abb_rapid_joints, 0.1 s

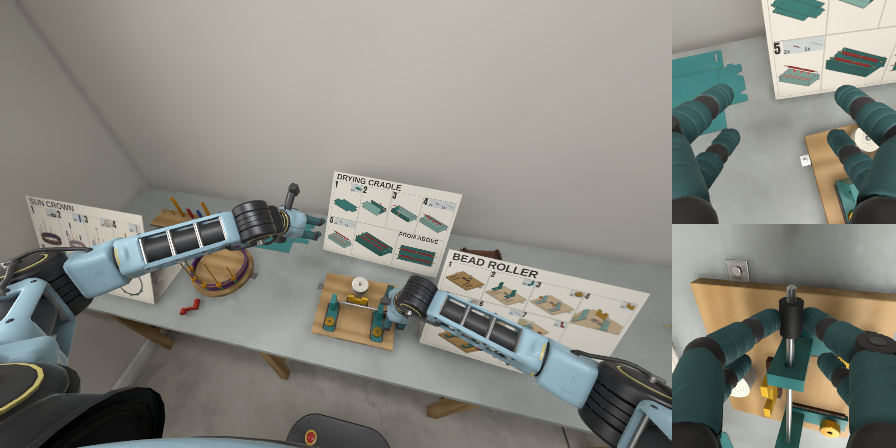R joints 42 31 -79 94 -144 67 67, 449 -80 74, 26 10 -96, -97 1 -26, 11, tips 19 -9 131, 19 18 133, -19 34 131, -19 -34 130. L joints 47 59 -64 117 -148 55 -40, 556 191 276, 70 -18 -69, -25 -97 0, 69, tips 19 42 131, 19 -42 131, -19 -42 131, -19 42 131. Torso joints 841. Base. Camera 132 17 760, 66 14 -74, 21 -98 0
T_ROB_R: MoveAbsJ [41.8,31.4,-79.1,94.4,-143.8,66.7,66.7], vmax, fine, tool0;
T_ROB_R: g_MoveTo 10.7;
T_ROB_R: Set_thumb [18.7,-8.6,131.0];
T_ROB_R: Set_index [18.6,18.4,133.3];
T_ROB_R: Set_middle [-18.6,34.0,131.0];
T_ROB_R: Set_ring [-18.6,-33.7,130.5];
T_ROB_L: MoveAbsJ [46.8,59.1,-63.6,117.4,-147.6,55.3,-39.9], vmax, fine, tool0;
T_ROB_L: g_MoveTo 68.6;
T_ROB_L: Set_thumb [18.7,42.5,131.4];
T_ROB_L: Set_index [18.6,-42.3,131.3];
T_ROB_L: Set_middle [-18.6,-42.4,131.2];
T_ROB_L: Set_ring [-18.6,42.3,131.2];
Set_torso [840.7];
Set_base [0.0,0.0,0.0];

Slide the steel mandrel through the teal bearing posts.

T_ROB_R: MoveAbsJ [41.8,30.8,-79.1,93.9,-144.0,66.8,66.8], vmax, fine, tool0;
T_ROB_R: g_MoveTo 0.0;
T_ROB_R: Set_thumb [18.6,-1.1,127.6];
T_ROB_R: Set_index [18.6,5.7,129.3];
T_ROB_R: Set_middle [-18.6,33.7,131.1];
T_ROB_R: Set_ring [-18.6,-33.1,130.4];
T_ROB_L: g_MoveTo 68.2;
T_ROB_L: Set_thumb [18.7,42.7,131.4];
T_ROB_L: Set_index [18.6,-42.0,131.3];
T_ROB_L: Set_middle [-18.6,-42.2,131.1];
T_ROB_L: Set_ring [-18.6,42.3,131.4];
